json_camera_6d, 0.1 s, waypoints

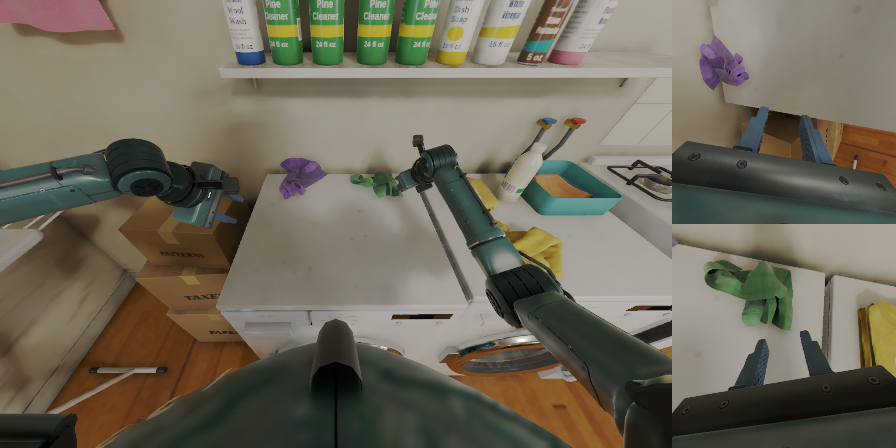R 226 -127 709, -1 7 100, 92 -39 3, 41. L -231 -34 506, 17 20 97, -24 96 -16, 40. Base. Head 0 45. Camera 1358, 0 -71 -71
{"right": {"position": [0.226, -0.127, 0.709], "rotation": [-0.391, -0.919, 0.060, 0.920, -0.389, 0.033], "gripper": 0.041}, "left": {"position": [-0.231, -0.034, 0.506], "rotation": [0.957, 0.203, -0.207, -0.237, 0.959, -0.157], "gripper": 0.040}, "base": [0.000, 0.000, 0.000], "head": [0.000, 0.784]}

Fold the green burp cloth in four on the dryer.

{"right": {"position": [0.230, -0.121, 0.724], "rotation": [-0.206, -0.976, 0.065, 0.979, -0.204, 0.023], "gripper": 0.041}, "left": {"position": [-0.231, -0.034, 0.507], "rotation": [0.957, 0.201, -0.208, -0.236, 0.958, -0.163], "gripper": 0.040}, "base": [0.000, 0.000, 0.000], "head": [0.009, 0.783]}
